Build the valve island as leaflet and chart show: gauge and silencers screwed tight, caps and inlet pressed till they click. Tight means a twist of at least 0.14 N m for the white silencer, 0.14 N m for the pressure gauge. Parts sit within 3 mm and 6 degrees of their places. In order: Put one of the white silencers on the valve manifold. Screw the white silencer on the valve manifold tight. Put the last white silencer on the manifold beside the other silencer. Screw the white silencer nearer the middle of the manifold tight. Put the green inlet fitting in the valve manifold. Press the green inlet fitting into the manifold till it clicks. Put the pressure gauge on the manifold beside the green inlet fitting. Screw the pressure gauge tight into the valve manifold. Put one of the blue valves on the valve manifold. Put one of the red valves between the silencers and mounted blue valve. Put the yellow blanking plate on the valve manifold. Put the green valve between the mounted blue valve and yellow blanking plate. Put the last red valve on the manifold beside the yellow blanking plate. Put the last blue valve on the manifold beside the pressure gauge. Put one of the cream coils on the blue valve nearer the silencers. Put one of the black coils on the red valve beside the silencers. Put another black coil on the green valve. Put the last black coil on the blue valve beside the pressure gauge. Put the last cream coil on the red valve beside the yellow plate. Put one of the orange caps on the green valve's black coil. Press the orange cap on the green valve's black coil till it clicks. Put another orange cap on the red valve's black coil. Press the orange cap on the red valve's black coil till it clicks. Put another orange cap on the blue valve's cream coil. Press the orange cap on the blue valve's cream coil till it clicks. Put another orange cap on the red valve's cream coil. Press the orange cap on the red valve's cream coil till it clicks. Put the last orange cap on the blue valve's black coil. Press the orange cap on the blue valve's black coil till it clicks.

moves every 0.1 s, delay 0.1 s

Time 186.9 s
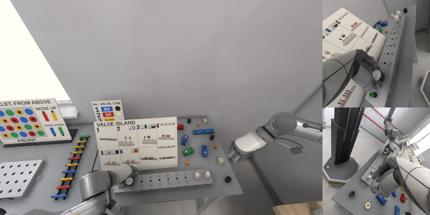C543 R583640316501600500402501482019t516533634i526568636m507567635r489543571e649559255 L460677307500600501427501432032t514475634i526427635m507426635r489456566e373621236 E511543

L500499499499555499500t502478494r500499497
L499499500499553500500t502478494r500499497e490439597
L498499500499553500500t502477494r500499498e506448589
L499499500498553500500t502477494r500499498
L499499500498554500500t502478494r500499499e529470574
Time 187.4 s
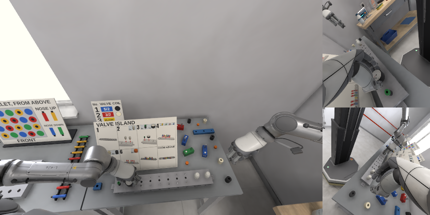C543 R583640316501600500402501482019t516533634i526568636m507567635r489543571e649559255 L459677306500600502402500520032t514475634i526427635m507426635r489455561e360590283 E511543

L499499500498555500500t502478494r500499499
L499499500499556501500t502478494
L500499500499557501500t502479494
L500499500499557501500t502479494i498511497
L500499500499557501500t502479494
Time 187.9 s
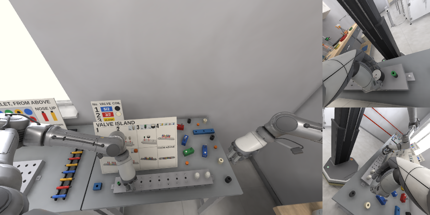C543 R582640315501600500402501482019t516533634i526568636m507567635r489543571e649559254 L459677306501600500462500592032t515474634i526426635m507426635r489454560e377582312 E511543

L500499499500557502500t502479494
L500499499501557502500t502479494
L500499499501557502500t502479494e548502528
L500499500500556501500t502478494
L500499500500556501500t502478494e547495524
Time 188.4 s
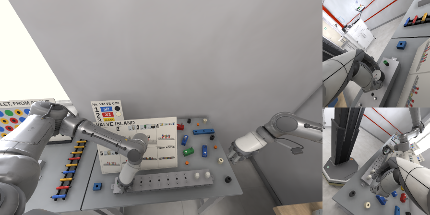C543 R582640315501600500402501482019t516533634i526568636m507567635r489543571e649559254 L459677306500600500556500583032t514475634i526427635m507426635r489454560e399585327 E511543

L500499499501556501500t502478494
L500499499501551501500t502478494
L500499499501543501500t502478494
L500499499501527500500t502478494
Lt502478494
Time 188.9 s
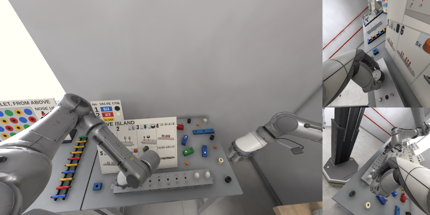C543 R582640315501600500402501482019t516533634i526568636m507567635r489543571e648559254 L458677306500600500599500517032t514474634i526427635m507426635r489454560e417584335 E511543

Lt502479494
Lt502478494
Lt501483496i499508498m500508497
Lt500493499i500503499m500503499
Lt500501500i500499500m500499500
L499499499500498500500
L499500499500495500500t500501500
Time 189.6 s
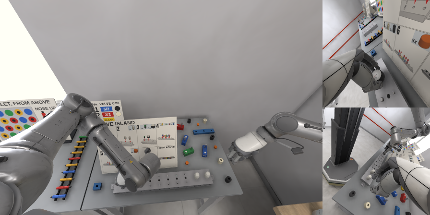C543 R582640315501600500402501482019t516533634i526568636m507567635r489543571e649559254 L459677306500600500600500508035t514476634i526425635m507424635r489454560e418584336 E511543

L499500499500483500500t500501500i500499500m500499500
L499500499500470500500t500502500i500498500m500498500
L499499500500457500500t499505500i500494500m500494500r500501503
L499499500500449499500t499504500r500501506
L499500499500444499500t500502500r500501506
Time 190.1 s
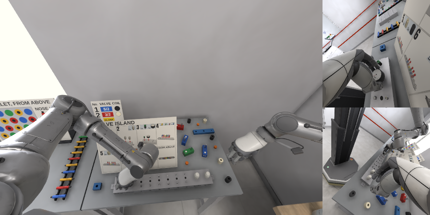C543 R582640315501600500402501482019t516533634i526568636m507567635r489543571e648559254 L459677306499600500585501553043t514479634i526421635m507420636r489454562e412584334 E511543

L498500499500443499500m500499500r500501506
L498500500500444499500r500501505
L498499500500444499500r500501504
L499499499500444499500
L499500499500444499500r500501501e455493468
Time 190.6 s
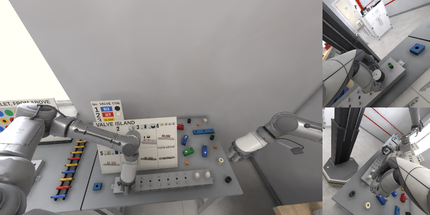C543 R582640315501600500402501482019t516533634i526568636m507567635r489543571e649559254 L459677306499600500501500600046t514480634i526418635m507418636r489456570e392583324 E511543

L498500499500444498500
L498500499500444498500r500500501
L499500499500443498500
L499500498501443499500
L499499498501445499500
